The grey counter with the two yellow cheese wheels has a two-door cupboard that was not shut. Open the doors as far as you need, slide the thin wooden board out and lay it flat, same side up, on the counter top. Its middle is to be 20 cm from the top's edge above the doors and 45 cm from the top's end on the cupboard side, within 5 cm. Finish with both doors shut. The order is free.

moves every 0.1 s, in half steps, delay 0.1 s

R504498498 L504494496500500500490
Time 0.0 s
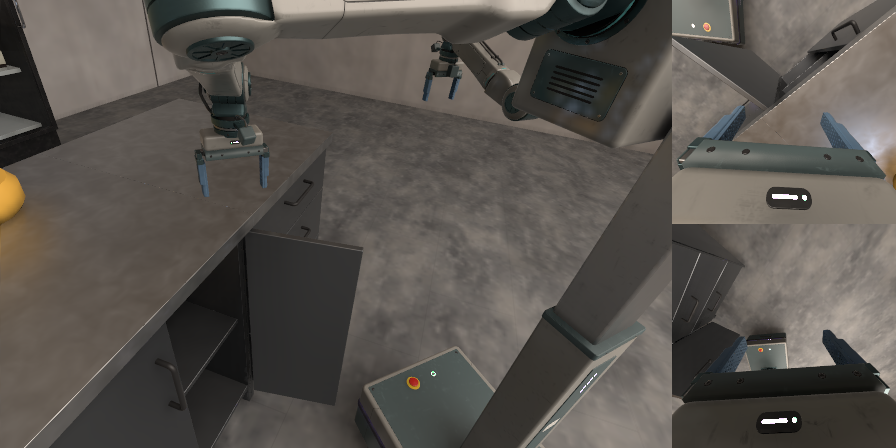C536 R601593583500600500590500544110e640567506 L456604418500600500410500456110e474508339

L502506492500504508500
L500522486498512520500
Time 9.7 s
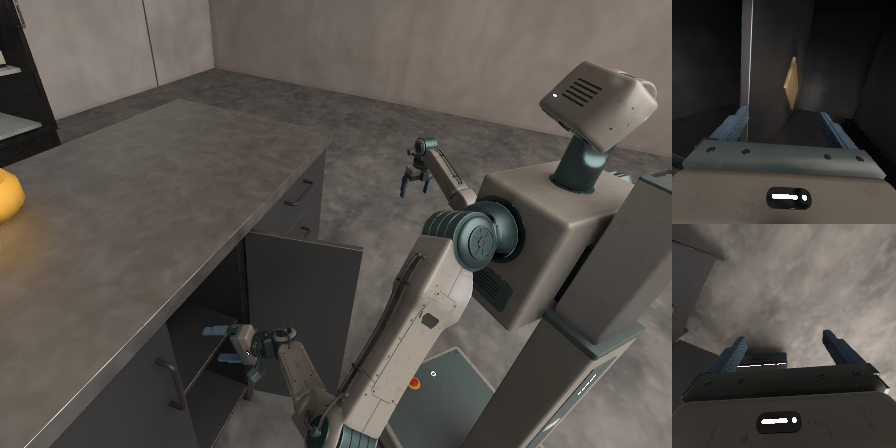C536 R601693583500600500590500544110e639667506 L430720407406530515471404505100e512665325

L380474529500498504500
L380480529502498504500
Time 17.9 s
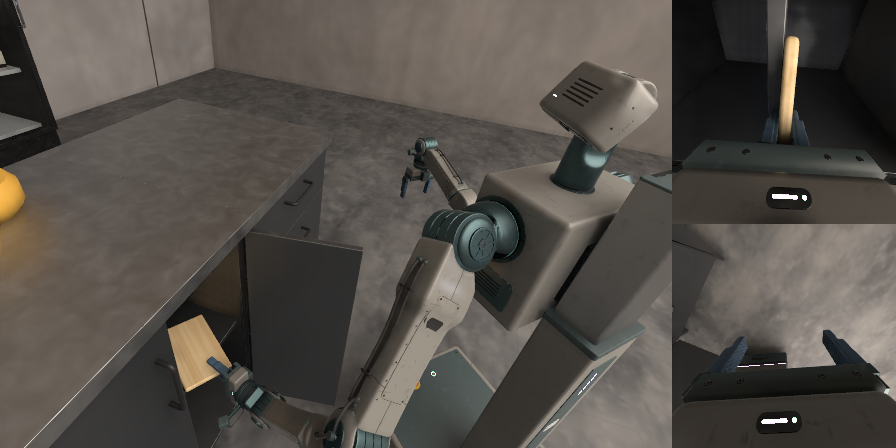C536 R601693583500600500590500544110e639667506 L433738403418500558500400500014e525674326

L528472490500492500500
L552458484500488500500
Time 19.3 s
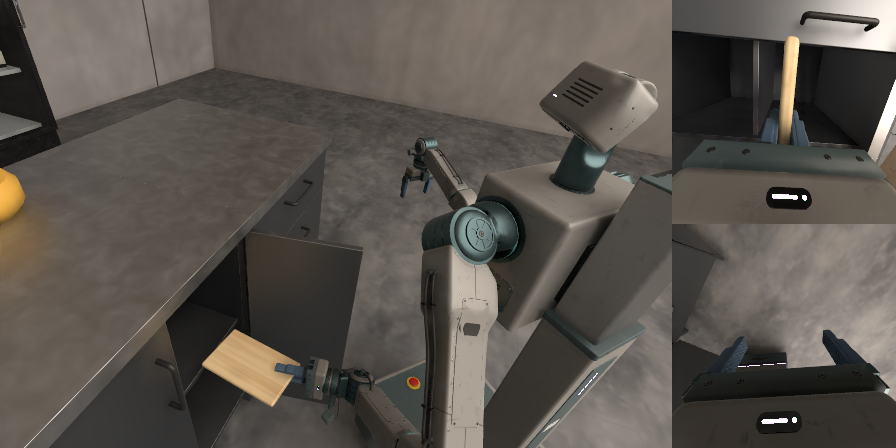C536 R601693583500600500590500544110e639667506 L485717387401501514499400501014e568669307

L544480486500486502500
L524486492500492502500
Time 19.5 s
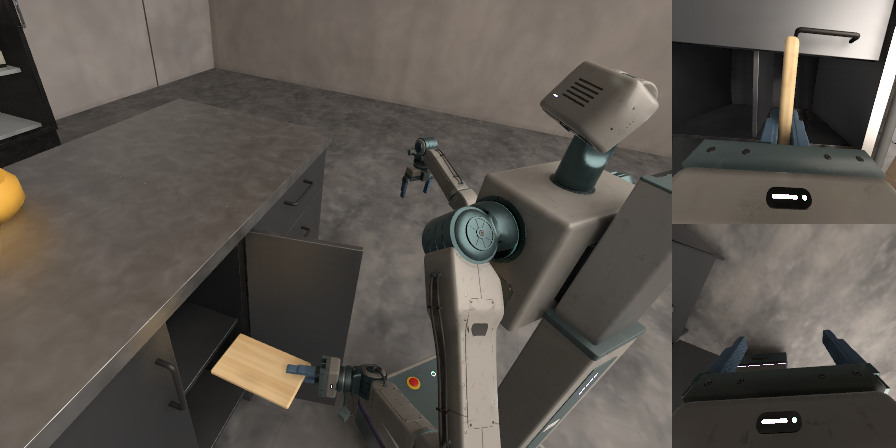C536 R601693583500600500590500544110e639667506 L491715385400501507499400501014e574669308

hold
L504496498
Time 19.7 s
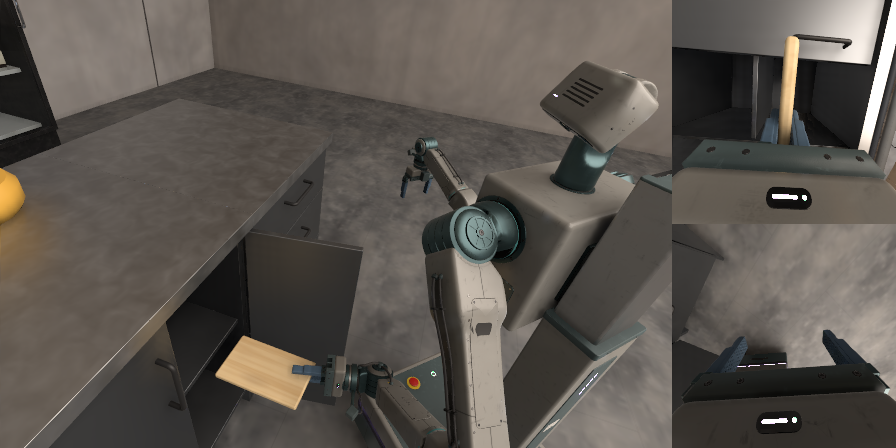C536 R601693583500600500590500544110e639667506 L493715384400501505499400501014e576669308

hold
hold
L500496500502500504500
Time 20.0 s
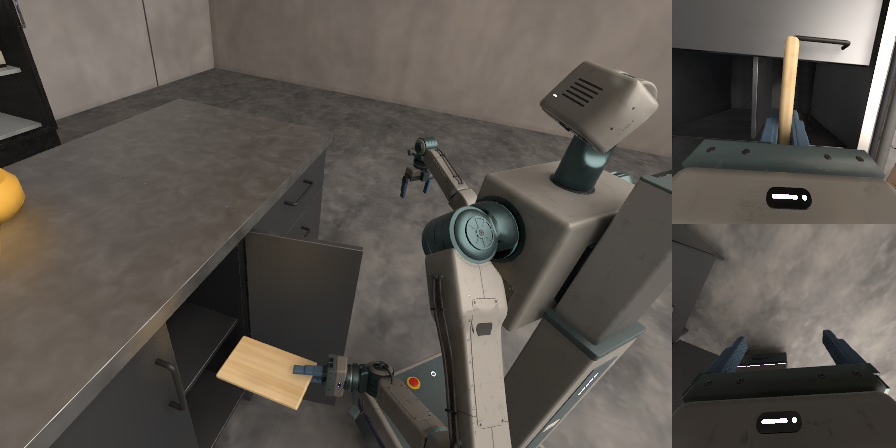C536 R601693583500600500590500544110e639667506 L493715384400501505499400501014e576669308

hold
R502494498 L500492500
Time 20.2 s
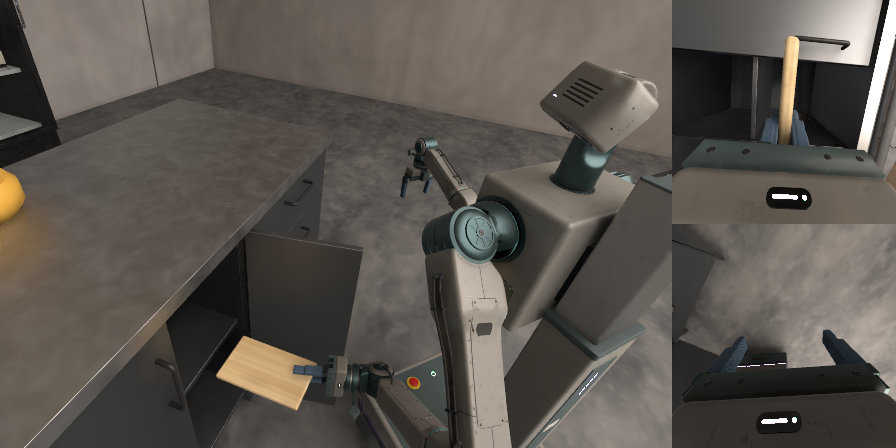C536 R601693583500600500590500544110e639667506 L493715384400500505500400500014e576669308

R502488498e500490500 L502486500e500490500
R502478500e500480500 L502476500e500480500
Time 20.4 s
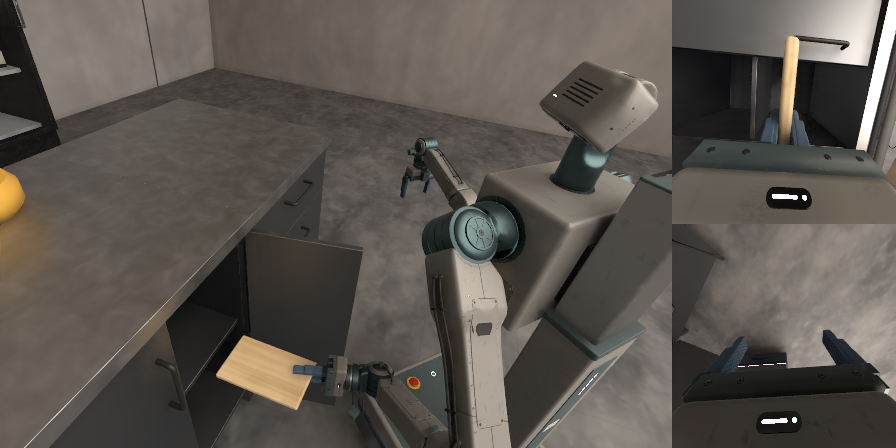C536 R601692583500600500590500544110e639666506 L493714384400500505500400500014e576669308

R502470500e500468500 L502468500e500470502
R502462500e500462500 L502462498e500464502
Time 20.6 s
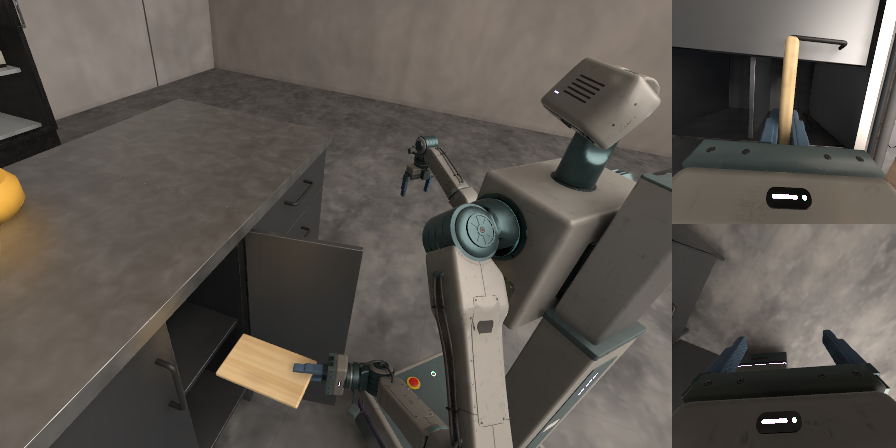C536 R601690583500600500590500544110e639664506 L493711384400500505500400500014e576666308

R500454498e500456500 L502454498e500456500
R500446498e500452502 L502446500e498452498
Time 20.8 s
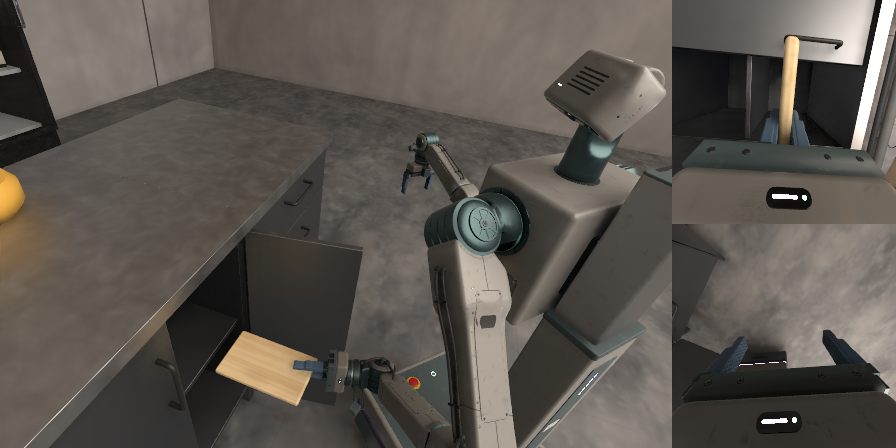C536 R601686583500600500590500544110e639660506 L493708384400500505500400500014e576663308

R502438498e498448502 L500436500e496448496
R502438500e500446504 L500436500e496446496
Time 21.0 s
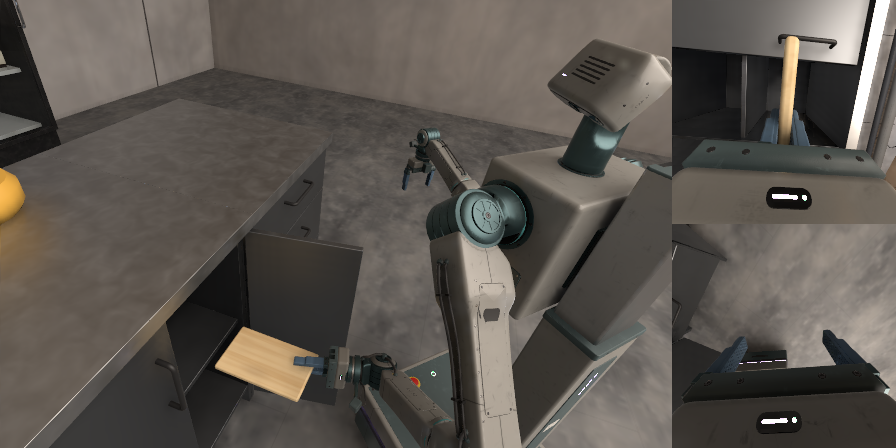C536 R601681583500600500590500544110e639655506 L493703384400500505500400500014e576658308

R502444500e500448502 L502442498e498448498
R502450498e500450500 L502448500e500452500
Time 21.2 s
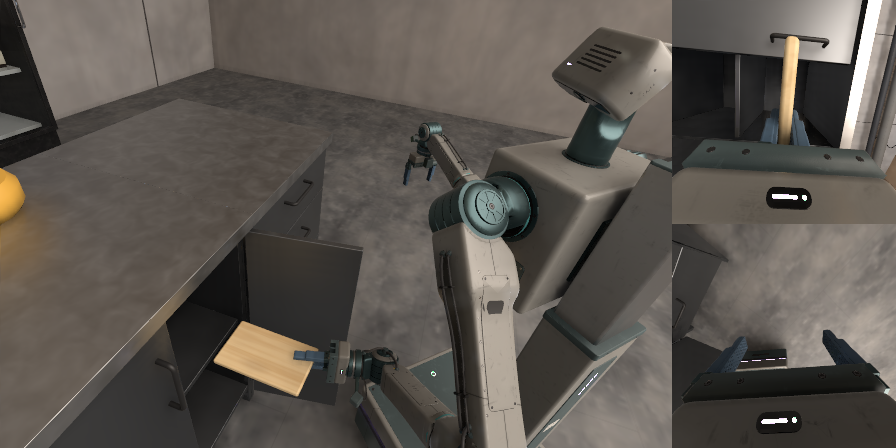C536 R601676583500600500590500544110e639651507 L493697384400500505500400500014e576653308

R502450498e500452500 L502448500e500452502
R502448498e500450500 L502448500e500452502
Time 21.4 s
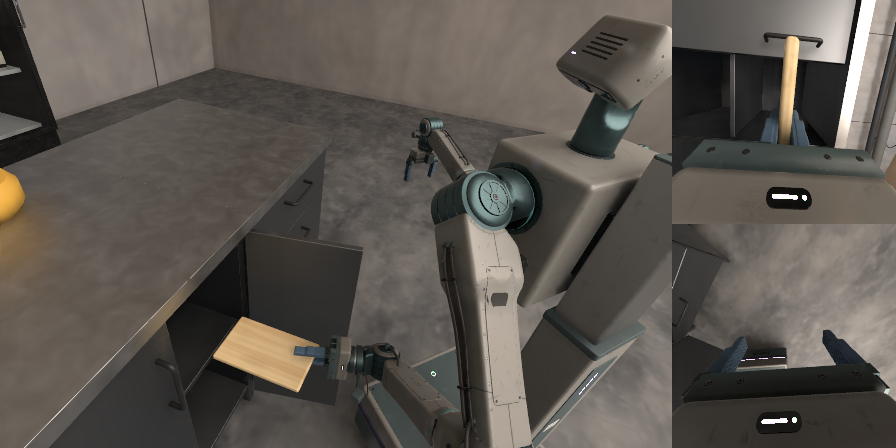C536 R601671583500600500590500544110e639646506 L493693384400500505500400500014e576649308

R502448498e500450500 L502446498e500450500
R502446500e500448502 L502444498e500450500
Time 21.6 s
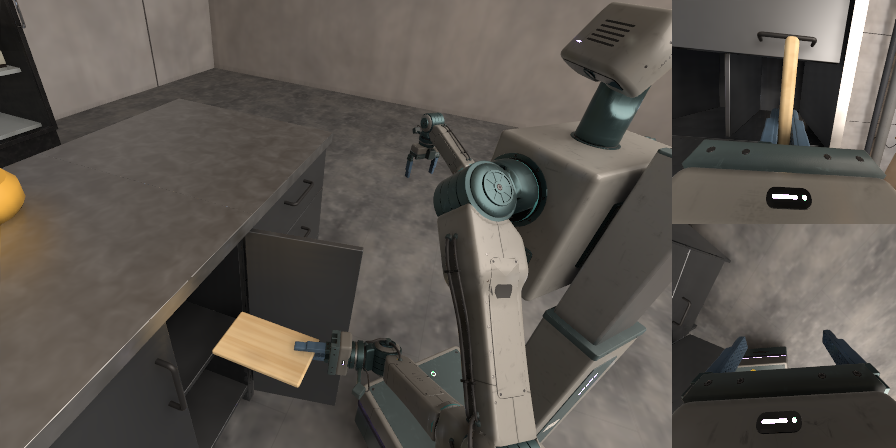C536 R601667583500600500590500544110e639642506 L493688384400500505500400500014e576644308

R502448500e500450500 L500446500e498452500
R502450500e500450500 L500450500e500454502
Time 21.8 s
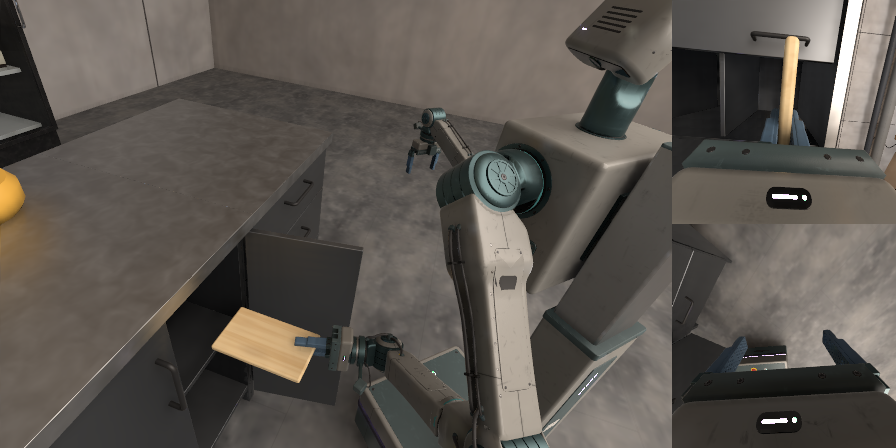C536 R601662583500600500590500544110e639637507 L493684384400500505500400500014e576639308

R502450498e500450500 L502448500e500452502
R502448498e500450500 L502448500e500450502
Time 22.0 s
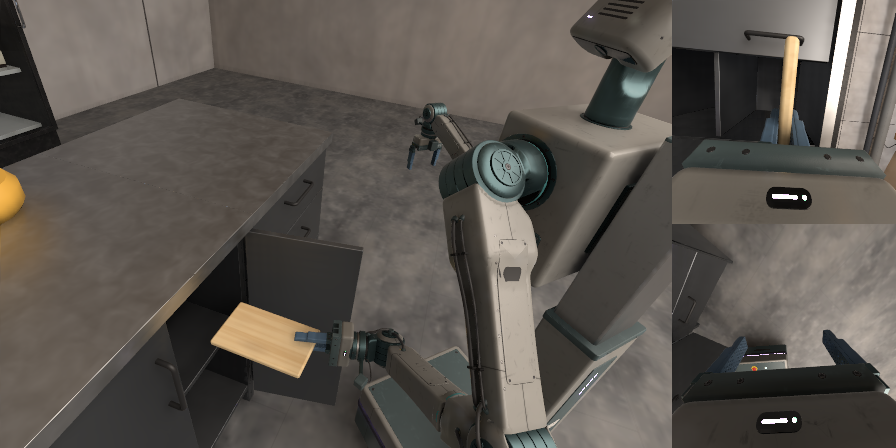C536 R601658583500600500590500544110e639633507 L493680384400500505500400500014e576635308

R502446498e500448500 L502444500e500450500
R502446498e500448500 L502446498e500450500
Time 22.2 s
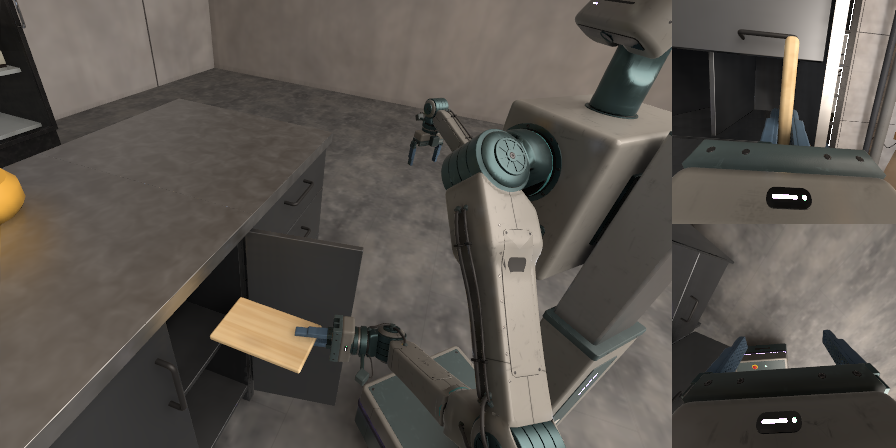C536 R601653583500600500590500544110e639628507 L493675384400500505500400500014e576631308

R500446498e500448502 L502444498e498448500
R500448500e500448500 L502446498e500450500
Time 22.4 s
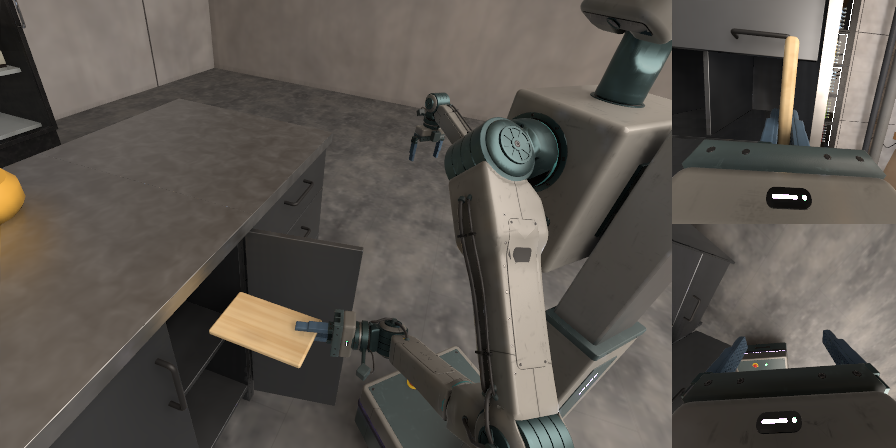C536 R601649583500600500590500544110e639624506 L493670384400500505500400500014e576626308

R502448500e500450500 L502446500e500452502
R502446500e500450502 L502446500e498452500
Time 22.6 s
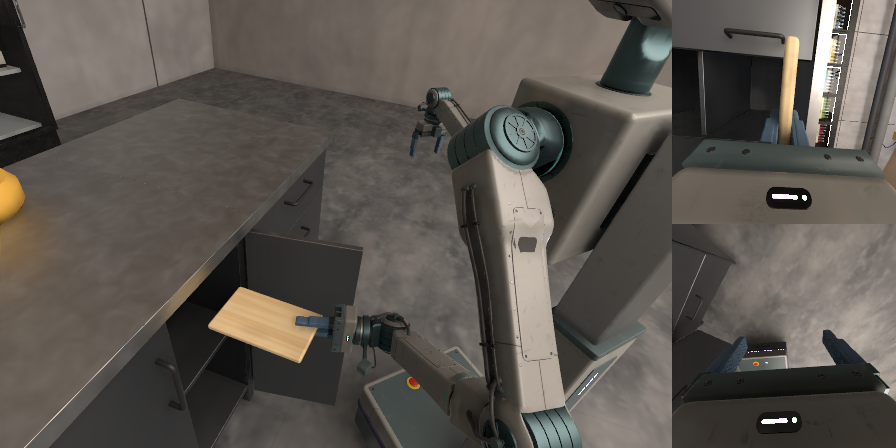C536 R601644583500600500590500544110e639619507 L493666384400500505500400500014e576621308

R502450498e500452500 L502450500e500454502
R502450498e500452500 L502448498e498452500
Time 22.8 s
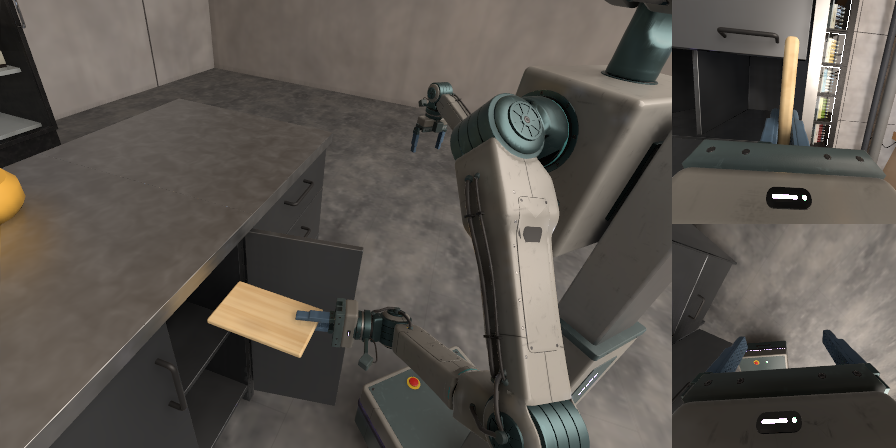C536 R601640583500600500590500544110e639615507 L493661384400500505500400500014e576617308

R502452498e500452500 L502450498e500452502
R502448500e500450500 L502448500e498452500
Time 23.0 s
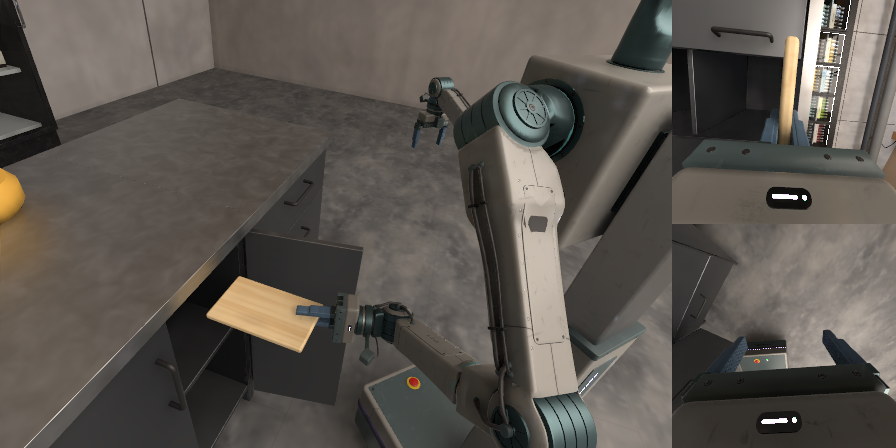C536 R601635583500600500590500544110e639610506 L493657384400500505500400500014e576613308

R502448500e500450502 L502446500e498452500
R502450498e500452500 L502448500e498454502
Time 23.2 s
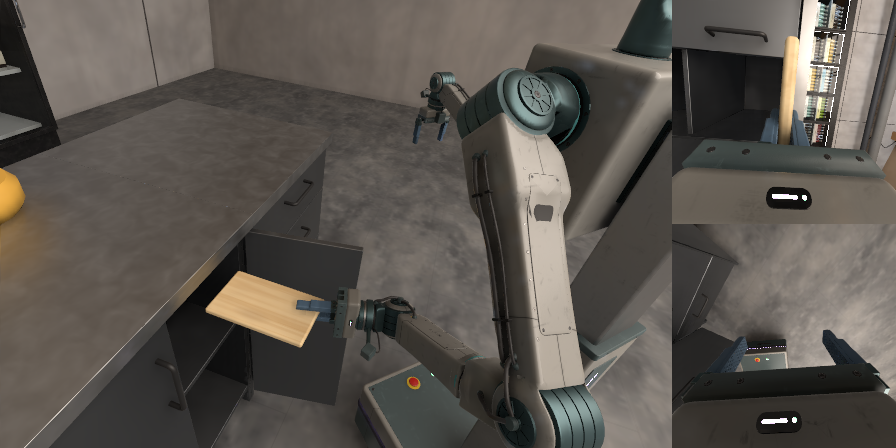C536 R601631583500600500590500544110e639606507 L493653384400500505500400500014e576608308

R502452498e500452500 L502450498e498452502
R502450498e500450500 L502448498e498452502
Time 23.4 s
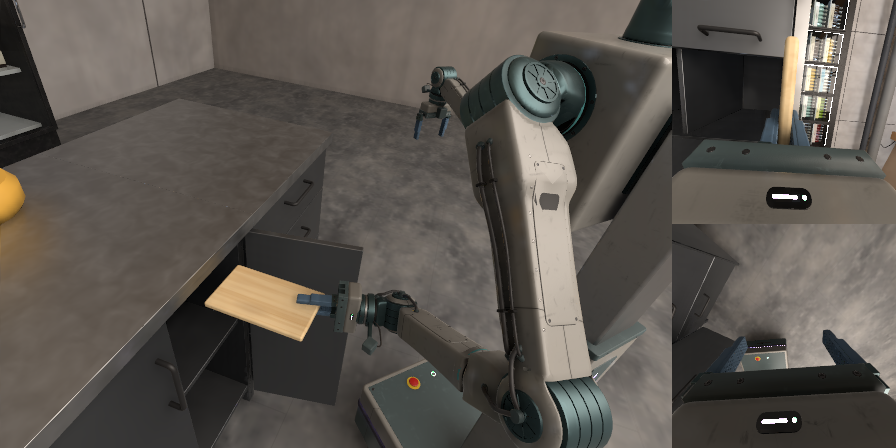C536 R601627583500600500590500544110e639602506 L493648384400500505500400500014e576604308

R502446498e500450502 L502446500e498450500
R502450498e500450500 L502448500e500452502
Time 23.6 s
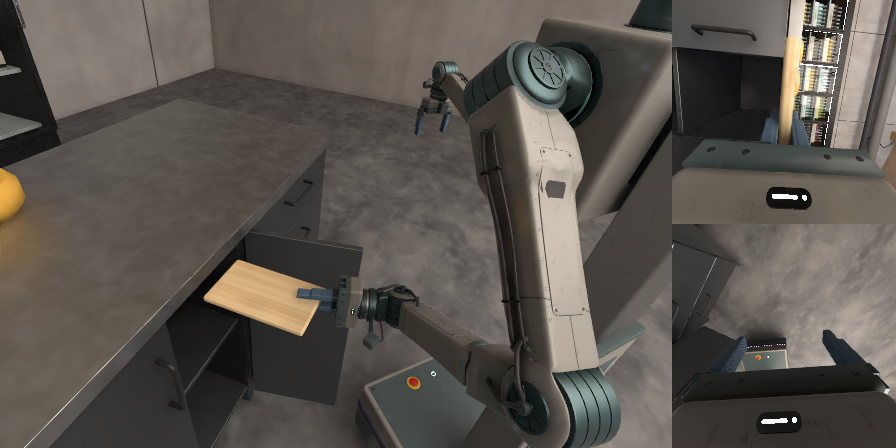C536 R601622583500600500590500544110e639597506 L493644384400500505500400500014e576599308

R502448500e500448500 L502446500e498450500
R502448500e500448500 L502446498e500450502
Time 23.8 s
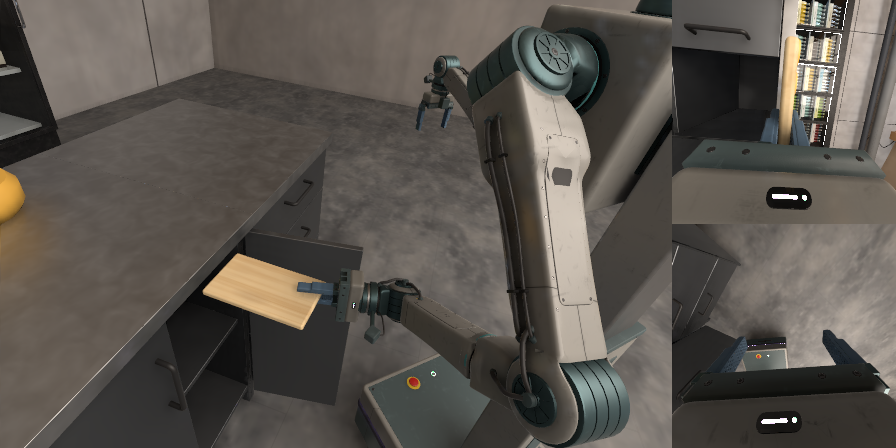C536 R601618583500600500590500544110e639593506 L493639384400500505500400500014e576595308

R504446500e500448502 L502446498e498450500
R504450498e500450500 L502450498e500452502
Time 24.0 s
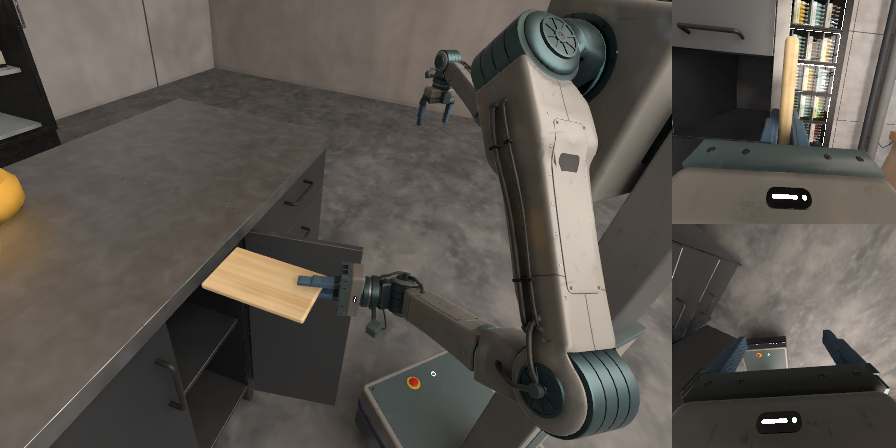C536 R601613583500600500590500544110e639588507 L493635384400500505500400500014e576590308

R502456498e502452498 L502454500e500454504
R502464498e500456498 L502462500e502460506
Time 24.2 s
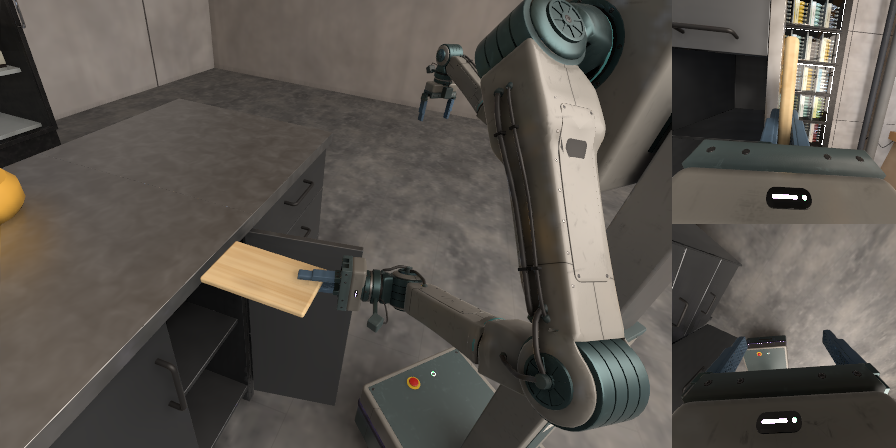C536 R601609583500600500590500544110e639584506 L493631384400500505500400500014e576586308

R502472498e500468498 L502470500e500472504
R502480498e500480500 L502480498e500482502
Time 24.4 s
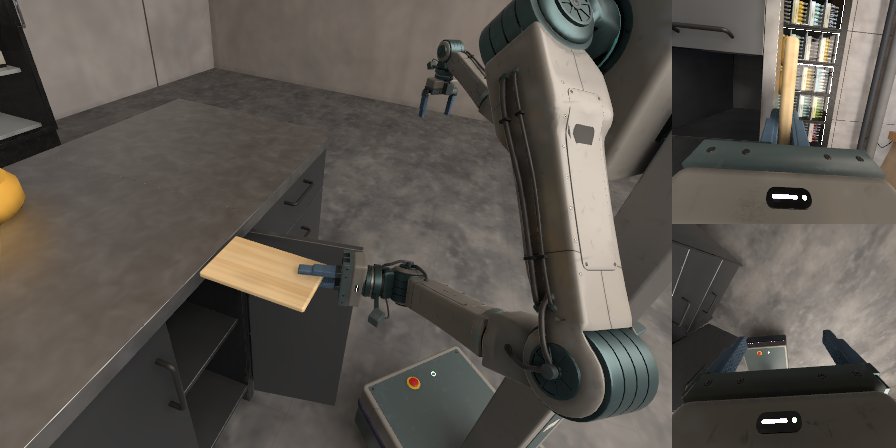C536 R601607583500600500590500544110e639580506 L493628384400500505500400500014e576583308

hold
hold
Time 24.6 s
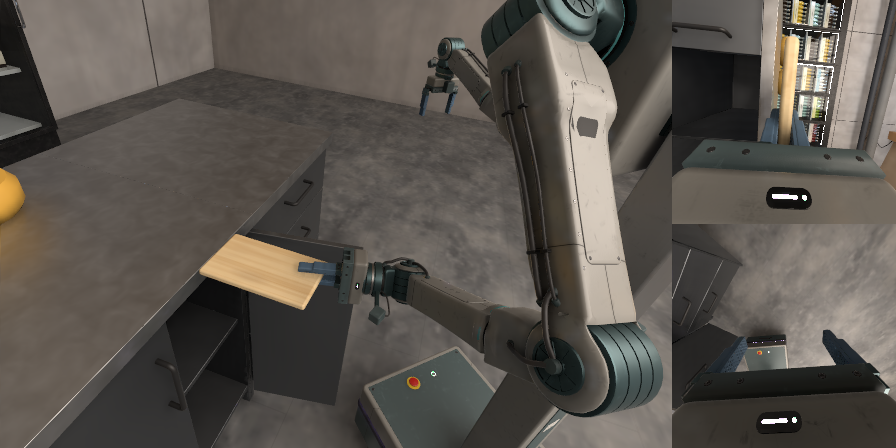C536 R601606583500600500590500544110e639579506 L493627384400500505500400500014e576582308

hold
L480494510
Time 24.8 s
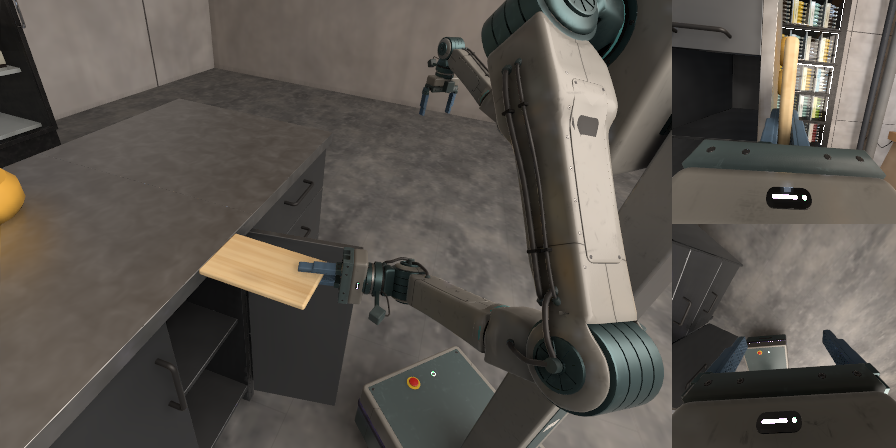C536 R601606583500600500590500544110e639579506 L493627384400500505500400500014e576582308

L454494522
R502496500 L422492537
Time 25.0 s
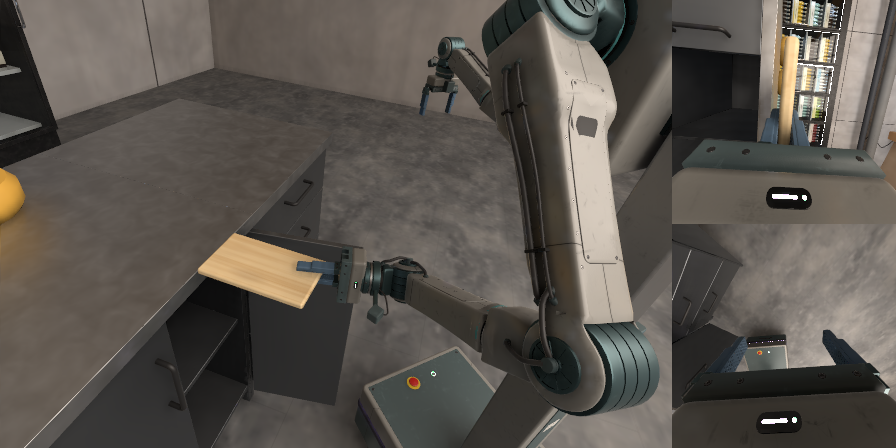C536 R601606583500600500590500544110e639579506 L489627386400500505500400500014e572583309

L400494547500500504500
L386494553
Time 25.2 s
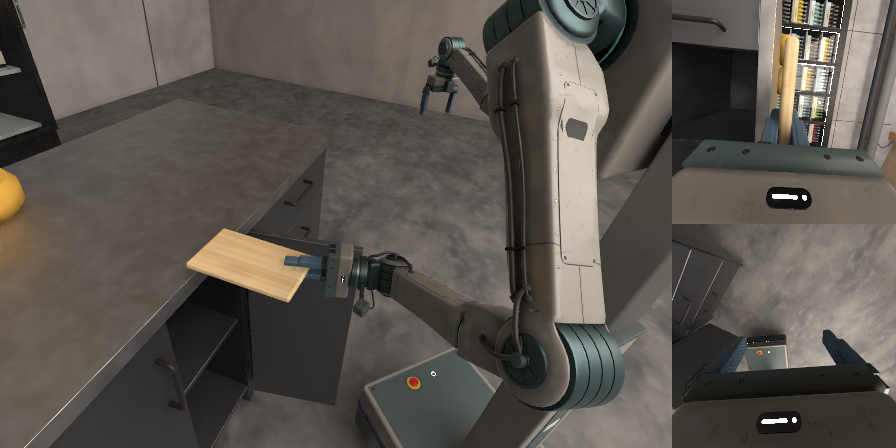C536 R601606583500600500590500544110e639579506 L481627390400500505500400500014e563586312

L384496553
L392496549
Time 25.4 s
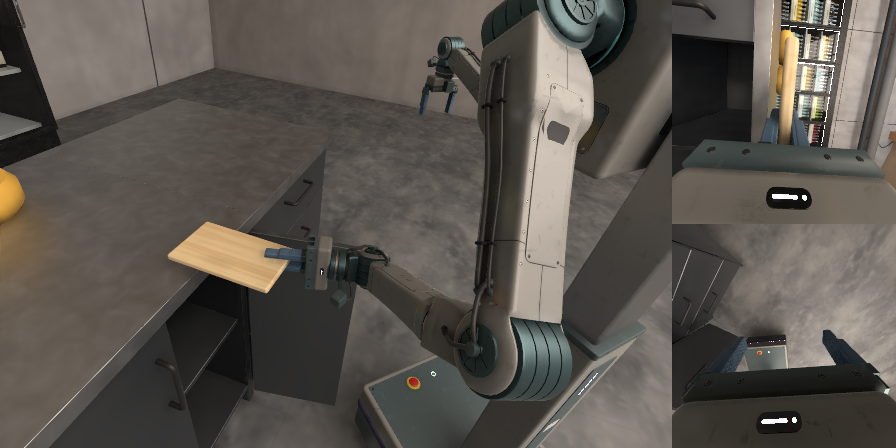C536 R601606583500600500590500544110e639579506 L470627395400499505501400500014e553588315

L402500543
L422508535500498502500
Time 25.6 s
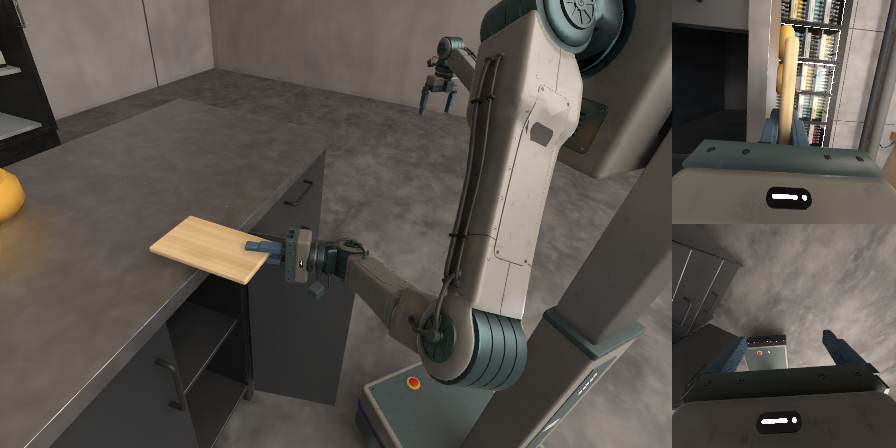C536 R601606583500600500590500544110e639579506 L460628399400499505501400500014e544590319

L440516526
L458520518500498500500
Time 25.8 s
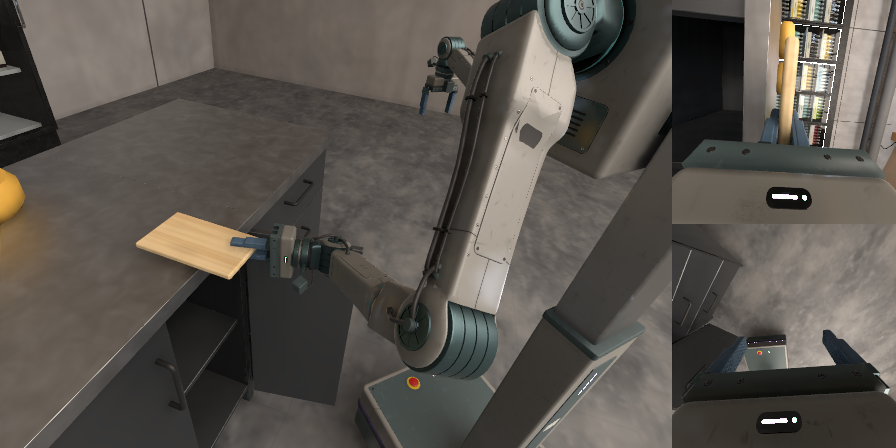C536 R601606583500600500590500544110e639579506 L454629402400499504501400500014e540592323

L470522512500498500500
L484520506
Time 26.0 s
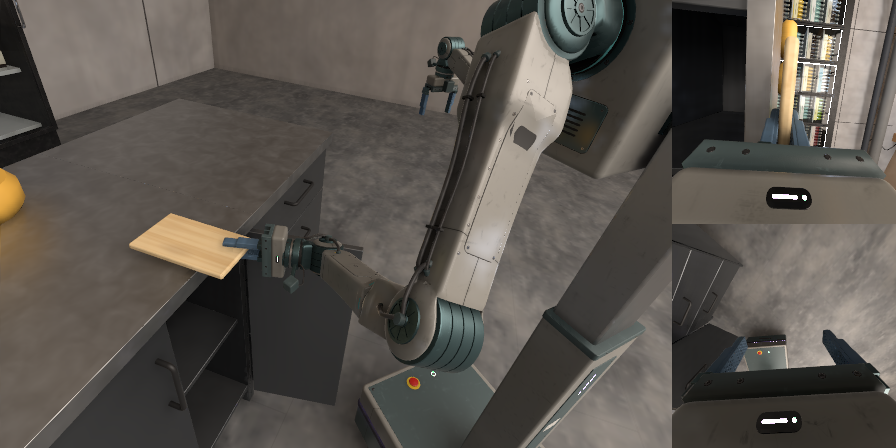C536 R601606583500600500590500544110e639579506 L450632403400500504500400500014e539593326

L494516504500498500520
L502510500
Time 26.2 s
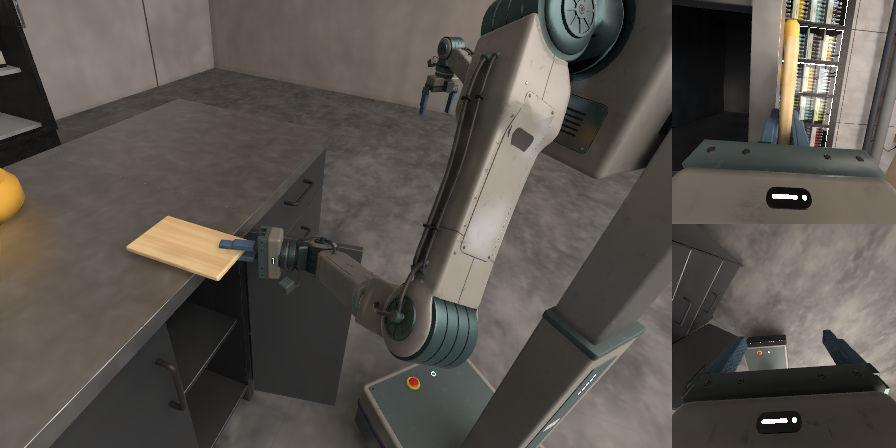C536 R601606583500600500590500544110e639579506 L449634403400500503500400500014e539594328

hold
hold
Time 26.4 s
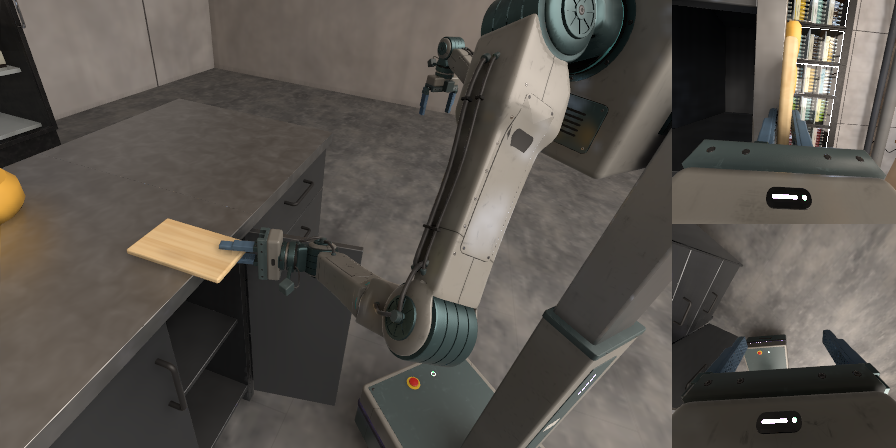C536 R601606583500600500590500544110e639579506 L449634404400500503500400500034e539595328

L504496496500502500540
L516490488500508492540
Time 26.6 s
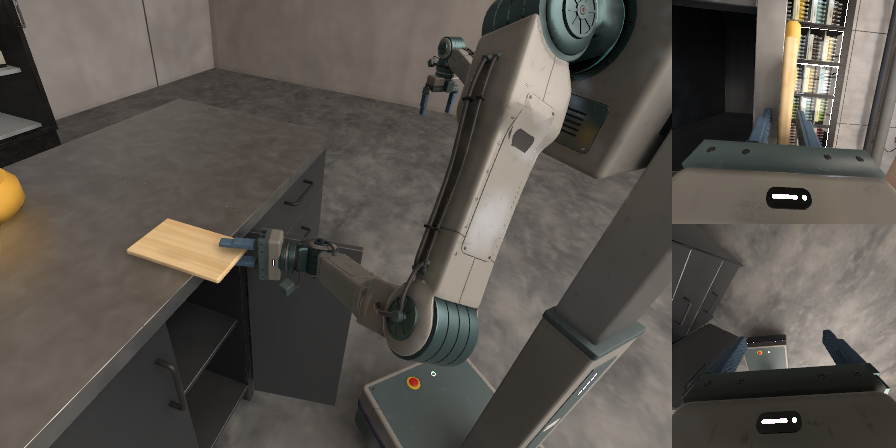C536 R601606583500600500590500544110e639579506 L449634404400500503500400500054e540595328

L530482476498514484540
L544474466498520476526
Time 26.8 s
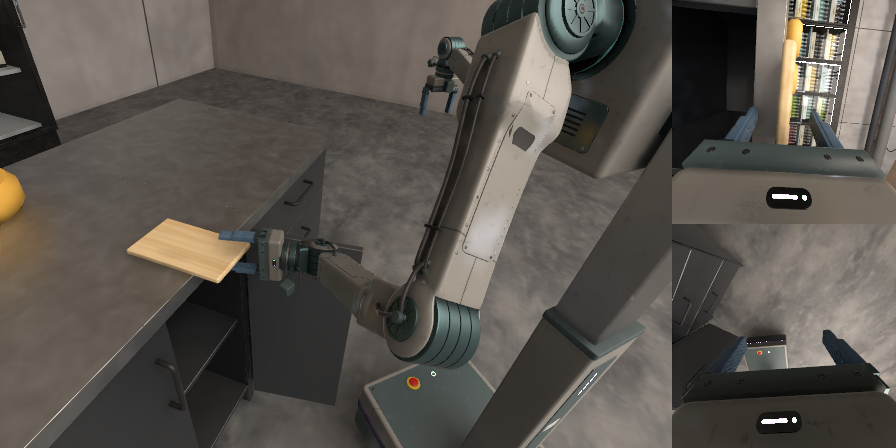C536 R601606583500600500590500544110e639579506 L451633402400504507496400501074e539591323

L548466462498522474500
L544452468496524472500
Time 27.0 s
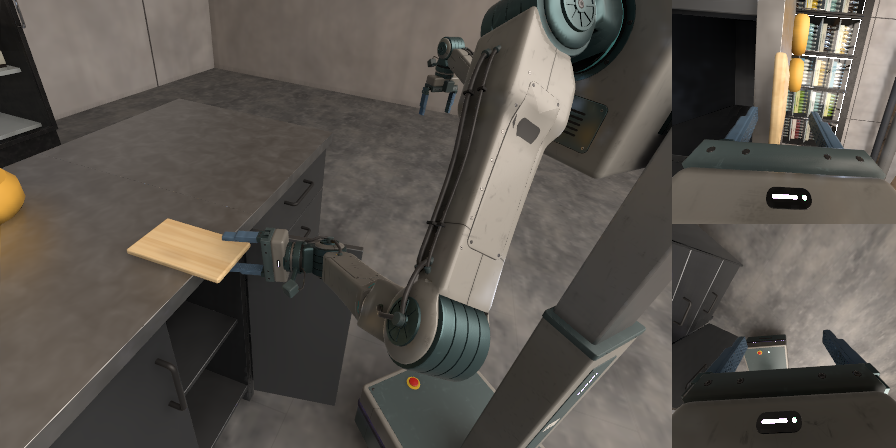C536 R601605583500600500590500544110e639579506 L456631398402513513487401502074e535582315

L532442478494526474500
L508446492494524476500
